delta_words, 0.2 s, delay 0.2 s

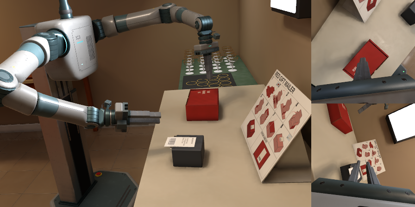R -44 472 1077, 98 17 13, 21 -87 -45, 24. L 226 435 1443, 5 99 -13, -79 -5 -62, 0. Base. Camera 632, -4 36 93, 99 11 0

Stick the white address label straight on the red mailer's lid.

R left 23 down 12 near 50 tipnear 16 ccw 9 tipright 6 L right 0 B500500500
